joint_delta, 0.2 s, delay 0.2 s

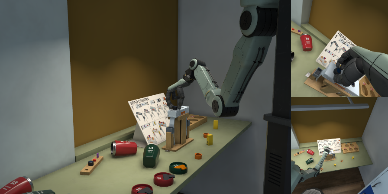R joints 12 27 99 23 -95 -33, 684 -30 1024, 1 -1 -100, 87 50 0, 29, tips 19 32 149, 31 80 150, 8 80 149, -13 49 79. Torso joints 720. Base. Camera -663 827 1327, 89 -44 -16, -44 -90 -1

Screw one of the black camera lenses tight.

R528610303658372141492t501505500i500495500m500496501r500500500 B500500500
